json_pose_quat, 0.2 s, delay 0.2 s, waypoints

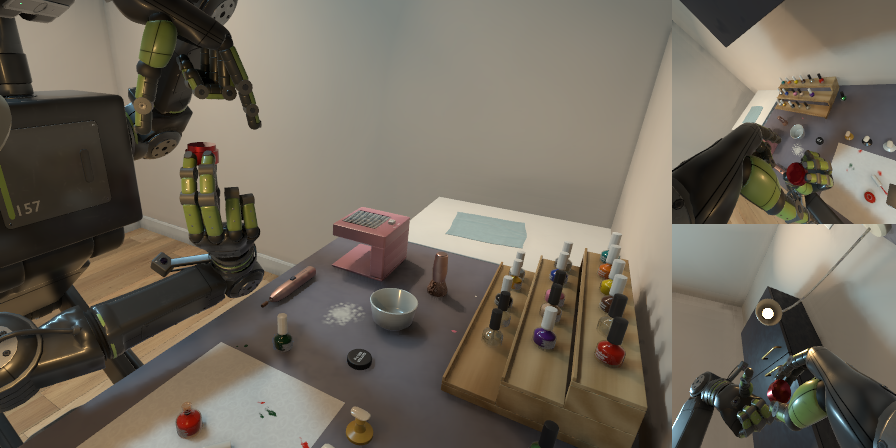R 450 0 308, 0 1 100, 65 -76 1, 24, tips 16 26 124, 26 65 126, 7 66 125, -11 43 56, -22 42 51. L 451 1 351, 1 -1 -100, -58 -82 0, 69, tips 15 10 123, 15 -104 124, 6 -44 74, -10 -40 66, -21 -39 59. Camera 803 -304 417, -48 79 -38, 85 52 2
{"right": {"position": [0.450, 0.000, 0.308], "rotation": [0.343, 0.001, -0.004, -0.939], "gripper": 0.024, "thumb": [0.016, 0.026, 0.124], "index": [0.026, 0.065, 0.126], "middle": [0.007, 0.066, 0.125], "ring": [-0.011, 0.043, 0.056], "little": [-0.022, 0.042, 0.051]}, "left": {"position": [0.451, 0.001, 0.351], "rotation": [0.003, 0.953, -0.303, 0.004], "gripper": 0.069, "thumb": [0.015, 0.010, 0.123], "index": [0.015, -0.104, 0.124], "middle": [0.006, -0.044, 0.074], "ring": [-0.010, -0.040, 0.066], "little": [-0.021, -0.039, 0.059]}}

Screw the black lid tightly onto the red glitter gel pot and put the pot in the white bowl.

{"right": {"gripper": 0.010, "thumb": [0.021, 0.065, 0.107], "index": [0.021, 0.045, 0.118], "middle": [0.006, 0.047, 0.117], "little": [-0.021, 0.041, 0.052]}, "left": {"position": [0.457, 0.007, 0.353], "rotation": [0.000, 0.952, -0.305, 0.003], "gripper": 0.065, "thumb": [0.015, 0.002, 0.125], "index": [0.015, -0.100, 0.125]}}
